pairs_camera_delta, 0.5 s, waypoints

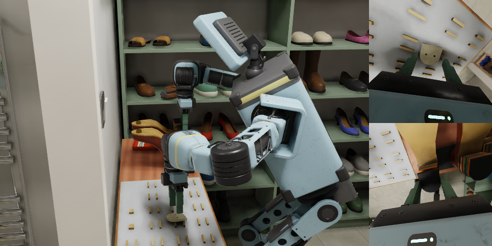R -1 9 1556, -1 94 33, -13 -33 94, 48. L -28 273 1241, 2 99 14, 33 12 -93, 63. Base. Camera 723, 0 -94 -33

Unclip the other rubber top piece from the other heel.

R: position x=+0 y=+10 z=+3 rotation rx=+0.1 ry=+0.0 rz=-0.1 grip=-9 | L: position x=+0 y=+0 z=+0 | base forward=+0 left=+0 turn_left=+0.0
